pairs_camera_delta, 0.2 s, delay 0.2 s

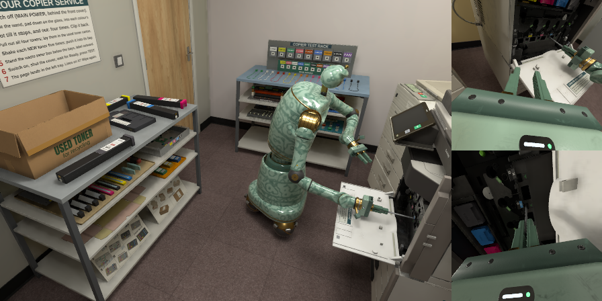R 848 322 1488, 92 22 -34, -2 86 51, 4. L 897 69 1771, 42 73 -55, -89 22 -39, 28. Base. Camera 1629, 0 -86 -50

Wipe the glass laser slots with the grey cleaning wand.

R: position x=+38 y=+10 z=-14 rotation rx=+0.8 ry=-0.9 rz=+1.6 grip=-4 | L: position x=+0 y=+0 z=+0 | base forward=+0 left=+0 turn_left=+0.0
